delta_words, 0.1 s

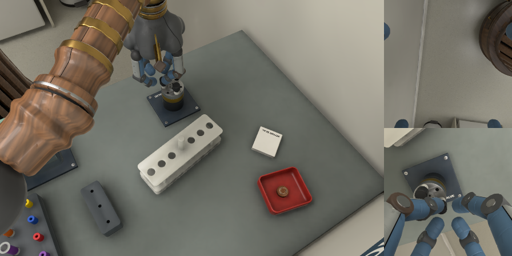R -69 558 474, 0 100 -1, -82 0 57, 23, tips 0 -21 179, 21 0 179, 0 21 179, -22 0 179. L -164 579 963, 1 100 -1, -6 -1 -100, 195, tips 0 110 179, 110 0 179, 0 -110 179, -110 0 179. Base. Camera 688, 2 86 50, 100 -2 0

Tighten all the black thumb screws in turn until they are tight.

R right 2 away 1 ccw 23 open 1t500499501i500500500m500500500r500499500 L right 0 tipaway 0
